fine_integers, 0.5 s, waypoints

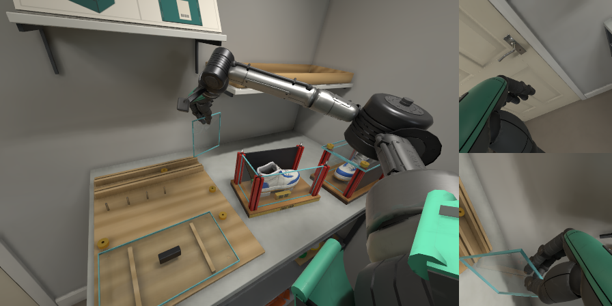R 588 -395 258, 12 -47 -87, 99 14 6, 0, tips 15 39 124, 23 54 126, 6 54 125, -10 41 57, -22 41 52. L 445 286 370, 0 0 -100, -100 0 0, 96, tips 15 12 123, 21 -106 124, 4 -106 125, -13 -107 122, -28 -104 102. Base. Head -42 26. Camera 129 -61 489, 61 -60 -52, -66 -75 9
58753,-39520,25842,17776,20232,-3950,0,1520,3910,12415,2339,5365,12567,566,5366,12525,-1025,4143,5686,-2170,4135,5160,44484,28578,37035,-22218,22184,66,9600,1505,1203,12307,2108,-10567,12423,400,-10621,12530,-1251,-10690,12154,-2811,-10438,10222,0,0,0,-7279,4513

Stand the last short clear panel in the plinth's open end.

48862,-45563,31029,14377,22435,-3253,0,1631,5069,11972,2211,4768,12353,542,4871,12277,-1050,4148,5690,-2123,4120,5156,44457,28547,37059,-22209,22173,68,9600,1505,1203,12307,2108,-10567,12423,400,-10621,12530,-1251,-10690,12154,-2811,-10438,10222,-8,-12,-2,-7276,4513
